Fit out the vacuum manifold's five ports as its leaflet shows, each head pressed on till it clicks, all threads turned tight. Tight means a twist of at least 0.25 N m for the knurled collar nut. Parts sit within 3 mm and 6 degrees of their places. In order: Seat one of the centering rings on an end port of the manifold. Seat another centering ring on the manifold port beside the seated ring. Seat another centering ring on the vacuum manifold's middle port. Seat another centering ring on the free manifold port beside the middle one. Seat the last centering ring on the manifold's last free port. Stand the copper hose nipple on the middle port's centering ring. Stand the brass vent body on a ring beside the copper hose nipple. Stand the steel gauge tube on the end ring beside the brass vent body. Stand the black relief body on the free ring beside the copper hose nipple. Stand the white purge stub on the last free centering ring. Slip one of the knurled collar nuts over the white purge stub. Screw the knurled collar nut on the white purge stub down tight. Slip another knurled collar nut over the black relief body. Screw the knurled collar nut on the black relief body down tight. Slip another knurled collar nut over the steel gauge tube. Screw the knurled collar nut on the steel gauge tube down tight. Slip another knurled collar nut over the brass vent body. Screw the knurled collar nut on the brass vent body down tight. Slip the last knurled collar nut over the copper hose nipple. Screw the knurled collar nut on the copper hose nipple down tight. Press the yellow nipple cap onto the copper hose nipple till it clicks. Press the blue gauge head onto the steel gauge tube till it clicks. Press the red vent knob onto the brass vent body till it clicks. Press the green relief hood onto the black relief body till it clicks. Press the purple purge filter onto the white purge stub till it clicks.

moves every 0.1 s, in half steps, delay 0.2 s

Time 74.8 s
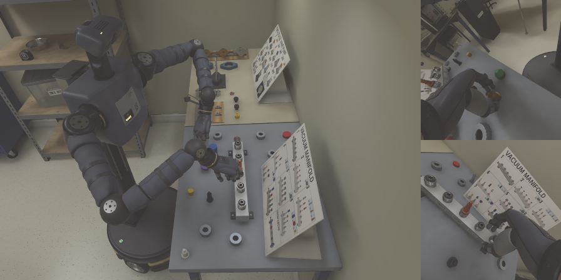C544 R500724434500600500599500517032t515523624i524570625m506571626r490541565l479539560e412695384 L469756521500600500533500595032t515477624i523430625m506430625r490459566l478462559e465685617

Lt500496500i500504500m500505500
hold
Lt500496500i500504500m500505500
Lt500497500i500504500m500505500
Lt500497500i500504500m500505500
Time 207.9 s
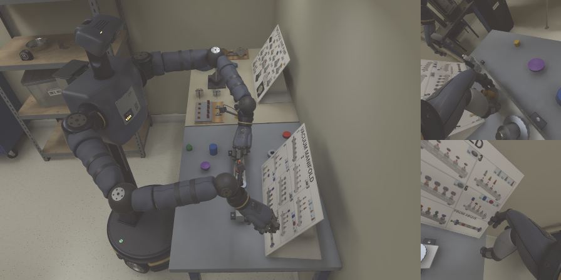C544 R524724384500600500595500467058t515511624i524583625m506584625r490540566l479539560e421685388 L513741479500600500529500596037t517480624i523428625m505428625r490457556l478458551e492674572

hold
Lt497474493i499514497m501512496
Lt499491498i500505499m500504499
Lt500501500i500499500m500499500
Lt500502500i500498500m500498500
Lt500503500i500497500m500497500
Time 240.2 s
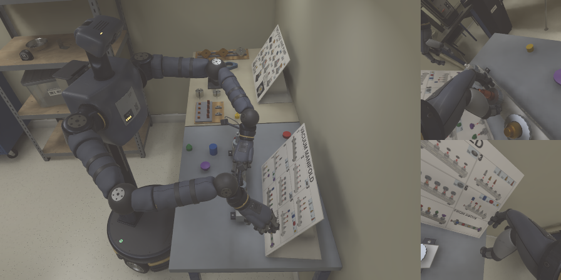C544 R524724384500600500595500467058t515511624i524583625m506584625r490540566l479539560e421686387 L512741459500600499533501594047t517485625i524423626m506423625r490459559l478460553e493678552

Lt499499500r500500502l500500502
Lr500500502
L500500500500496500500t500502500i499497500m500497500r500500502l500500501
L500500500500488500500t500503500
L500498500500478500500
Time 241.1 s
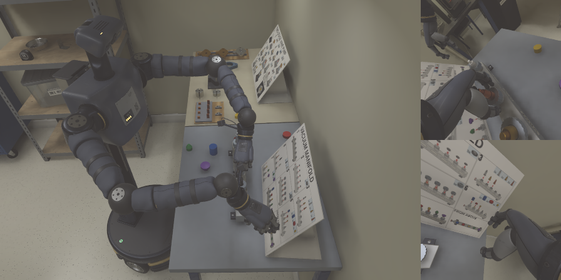C544 R524724384500600500595500467058t515511624i524583625m506584625r490540566l479539560e421686387 L512741459500600500518500598052t515487625i523420626m506420625r490460566l479461559e493676555

L498498499500466500500
L498498499500466500500
L499500502500464500500
L499500502500464500500e494450481
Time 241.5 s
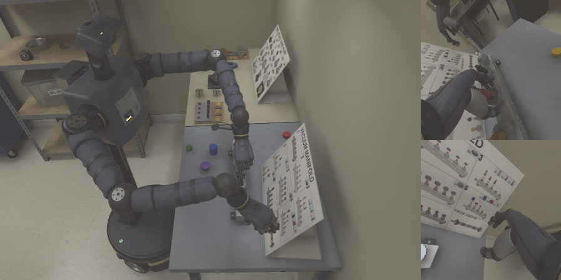C544 R524724384500600500595500467058t515511624i524583625m506584625r490540566l479539560e421686387 L512741459500600500491500600052t515487625i523420626m506420625r490460566l479461559e493668556

L500498500499464502500
L498498499499466502500
L500500500500466500500e499496492
L500500500500464500500
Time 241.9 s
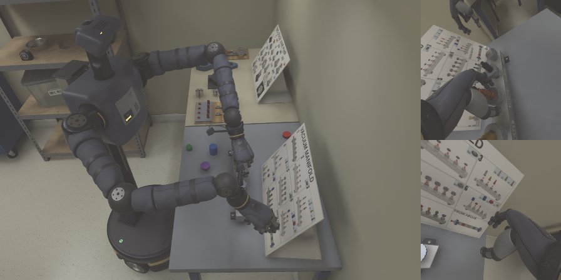C544 R524724384500600500595500467058t515511624i524583625m506584625r490540566l479539560e421685387 L512741459500600499465501594052t515487625i523420626m506420625r490460566l479461559e492658553

L500500500500462500500
L498500499500464500500
L498500499500466500500
L500500500500468500500
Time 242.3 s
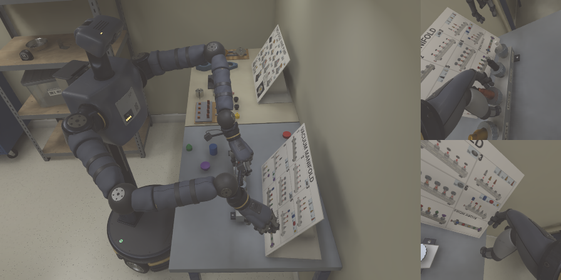C544 R524724384500600500595500467058t515511624i524583625m506584625r490540566l479539560e421686387 L512741459500600499442501581052t515487625i523420626m506420625r490460566l479461559e492657552

L500500500500474500500
L500500500500484500500
hold
hold
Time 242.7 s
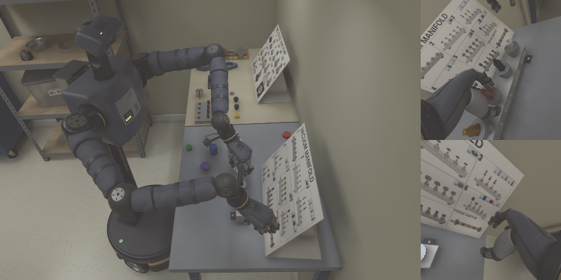C544 R524724384500600500595500467058t515511624i524583625m506584625r490540566l479539560e421686387 L512741459500600499424501565052t515487625i523420626m506420625r490460566l479461559e492659549

Lt500495500i500504500m500504500
Li500505500m500505500
Lt500495500i500505500m500505500
Lt500495500i500506500m501505500
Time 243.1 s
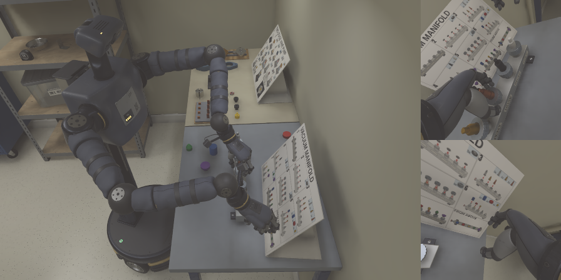C544 R524724384500600500595500467058t515511624i524583625m506584625r490540566l479539560e421686387 L512741459500600499423501563048t515485625i523422626m506422625r490460566l479461559e492659549

Li500506500m501505500
Lt500499500i500501500m500501500
Lt501487497i499506498m499506498r500500499l500499499
Lt502474493i499512497m499512496r500500497l501499498
L499500502500502500500t503465489i498517496m500517494l501499497
L500498500500514500500t503467489i498517496r500500497
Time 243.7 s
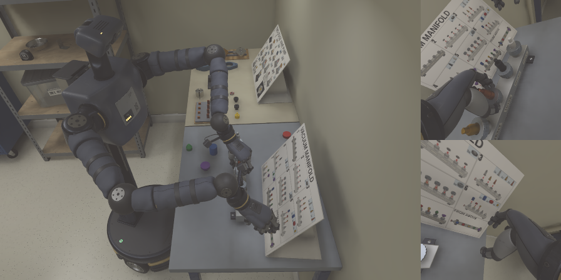C544 R524724384500600500595500467058t515511624i524583625m506584625r490540566l479539560e421686387 L512741459500600499423501563039t515480624i523427625m506426626r490460565l478461559e492659549

L500498500500526500500t503466489i498518496m500518494r500500497l500500498
L498498499500532500500r500500497l500500498e500494510
L498498499500536500500t500467489i498519495r500500497l500500498
L497498498500538500500
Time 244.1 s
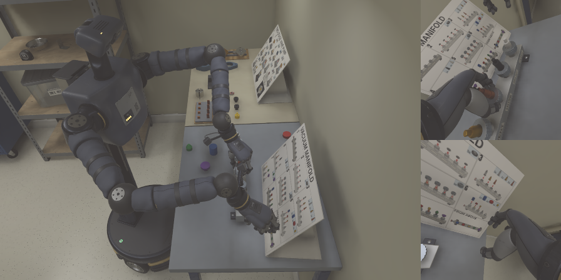C544 R524724384500600500595500467058t515511624i524583625m506584625r490540566l479539560e421686387 L512741459500600500431501573036t518479624i524427626m506427625r490460561l479460556e492659550

L496498499500538500500t495466488m500515494r500499497l500499498
L494498498500540500500
L494498498499540502500t492467489l500499498
L496498499499540502500t491467489i499519495r499499498
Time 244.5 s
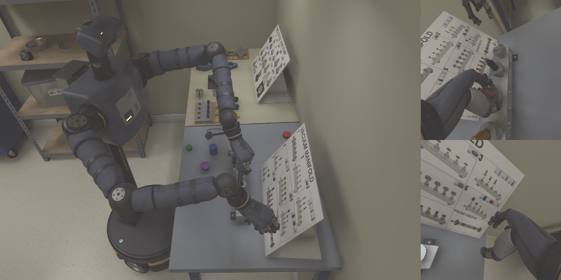C544 R524724384500600500595500467058t515511624i524583625m506584625r490540566l479539560e421686387 L513741459500600500453500588035t523478624i523427626m504429625r490459558l479460553e492658553

L496498499500540500500t489467488m502514495l500499499
L494498498498538499500
L500498503498530499500t488467488i499516496m502515495r500498499
L503498502500518500500
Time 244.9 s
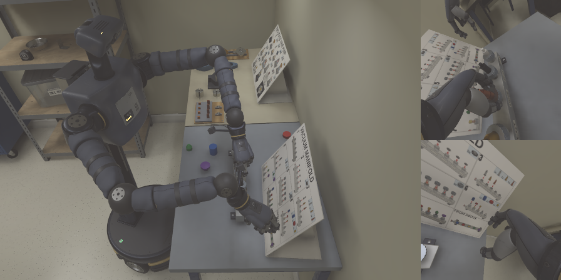C544 R524724384500600500595500467058t515511624i524583625m506584625r490540566l479539560e421686387 L512741459500600500479500598034t523478624i524430625m504429625r490458556l478458551e493663555

Lt489468488i499511497m501517494
hold
hold
Lt494484496i499505499m500509497
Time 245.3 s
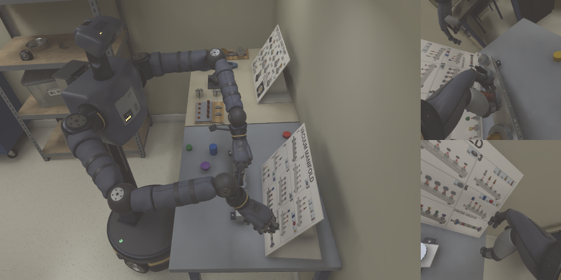C544 R523724384500600500595500467058t515511624i524583625m506584625r490540566l479539560e421686387 L511741458500600499490501599031t521477624i524434625m506428625r490457556l478458551e493668556

Lt500501500i499500500m499500500
Lt500501500i500499500m500499500
Lt499502500i500498500m500497500
Lt498503500i500497500m500496500
Lt496505500i500493500m500495500r500501502l500501501
Lt494504500i499492500m500498500r500504503l501502505
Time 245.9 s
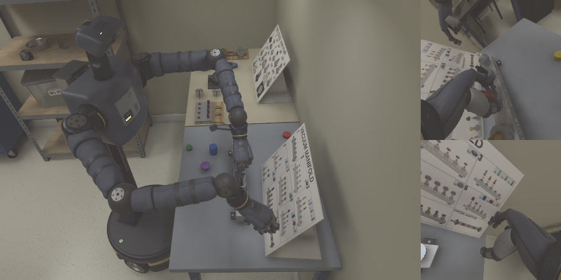C544 R524724384500600500595500467058t515511624i524583625m506584625r490540566l479539560e421686387 L511741458500600499490501600037t523480624i525431625m506426625r490457556l478458551e493668556

Lt494502500r500501505l500501503
Lt496500500i499498500r500501503l501502503
Lr500499505l501502503
Lt500499500
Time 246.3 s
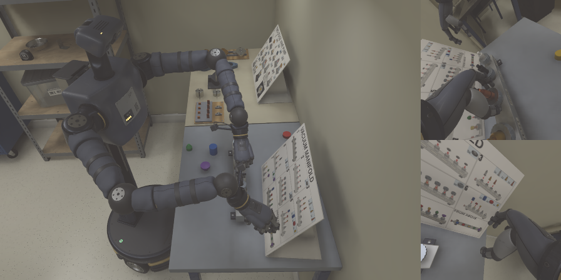C544 R524724384500600500595500467058t515511624i524583625m506584625r490540566l479539560e421686387 L512741459500600499490501599048t517485624i524422625m506422625r490460559l478460555e493668556

Lt500499500r500499503l500500502
Lr500500502l500500501
Ll500500501
Ll500500501
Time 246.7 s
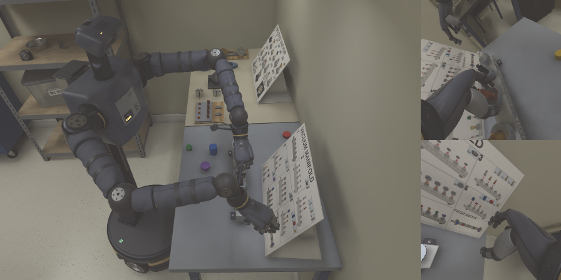C544 R524724384500600500595500467058t515511624i524583625m506584625r490540566l479539560e421686387 L512741459500600499490501599046t515484624i524422625m506422625r490459565l479462558e493668556

R499496494 L500484500t500506500i500494500m501494500r500501501e500486497
R499492482 L500458500l500499501e499474502
R499492464 L499430502e497460508
R497496450 L496408502i500499500e494450511
R499500452 L472418494500492500500
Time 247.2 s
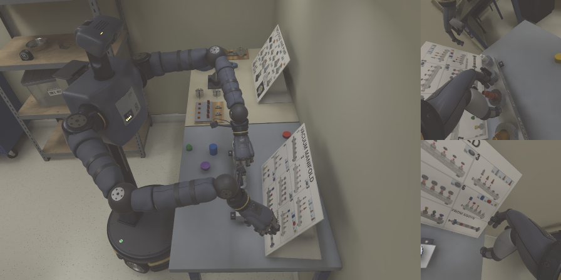C544 R524723381500600500595500467058t515511624i524583625m506584625r490540566l479539560e421685387 L512735459500600499490501599056t515489624i524417625m507417625r490460566l478461559e493665557

R499506462498500499500 L435454484500478500500
R500508477 L410492477500470500500
L404514478502470501500e481442458
L404530478502470501500e491482456
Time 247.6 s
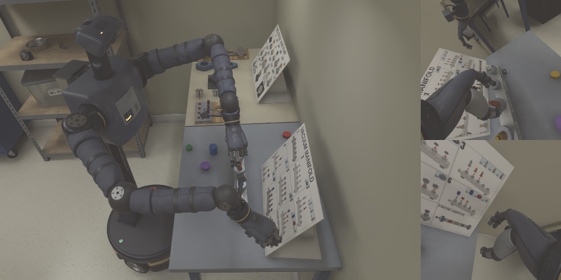C544 R524724372500600500595500468058t515511624i524583625m506584625r490540566l479539560e421684387 L503721457501600499479501598058t515490624i524417625m507417625r490460566l478461560e491652557

L407540478500468500500
L407548478499468502500
L410552477499468502500
L414560478499470502500
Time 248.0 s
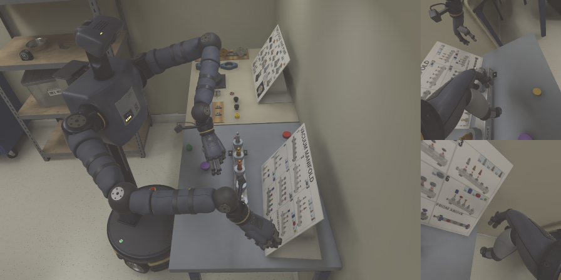C544 R524724371500600500595499468058t515511624i524583625m506584625r490540566l479539560e421685388 L482728452501600500458500591058t515490624i524417625m507417625r490460566l478461560e488645547

L423570480500474500500
L436572482500478500500
L457564490500484500500e492570451
L476546495500490500500e498564479
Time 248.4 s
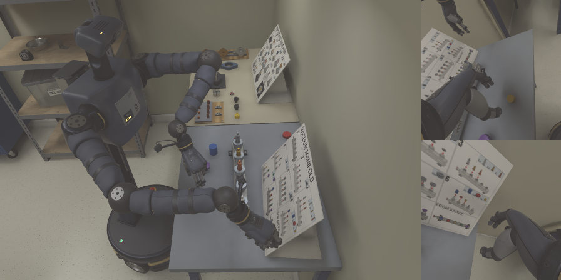C544 R524724371501600500595499468058t515511624i524583625m506584625r490540566l479539560e421685387 L464742447500600500440500580058t515490624i524417625m507417625r490460566l478461560e487656532

L491522498e501538496
L499506502e500510500
Le500496500
hold
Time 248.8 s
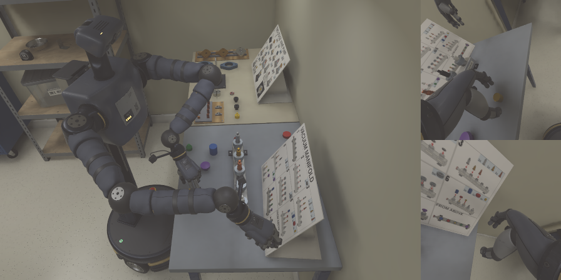C544 R524724371500600500595499468058t515511624i524583625m506584625r490540566l479539560e421685387 L460750446500600500435500576058t515490624i524417625m507417625r490460566l478461560e487669525

hold
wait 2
L502500501
hold
hold
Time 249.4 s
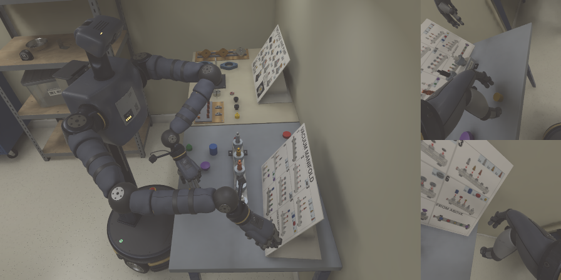C544 R524724371500600500595499468058t515511624i524583625m506584625r490540566l479539560e421685387 L460750446500600500435500576058t515490624i524417625m507417625r490460566l478461560e487668525

L501512498t500497500i500503500m500503500
L501524498t500489500i500511500m500511500
L501528498t500493500i500503500m499503500
Re500500500 L501524498t500498500i500502500m500502500e500532503
L499520502t500497500i500504500m500504500e501538506
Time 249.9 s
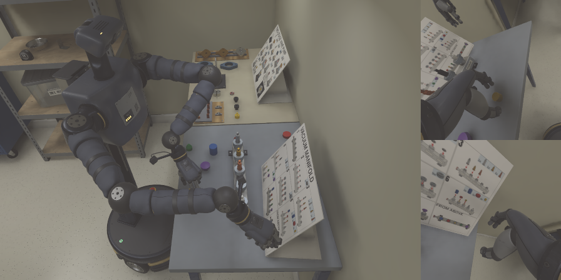C544 R524724371501600500595499468058t515511624i524583625m506584625r490540566l479539560e421685387 L460753446500600500435500576050t515486625i524421625m507421625r490460566l478461560e487670525

L502514501i500505500e501528506
Lt500499500i500501500m500502500e502514507
L500502500t500488498i499505499m500505498r500500499l501500499
Lt500498500i500501500m500501500r499500500l501500500
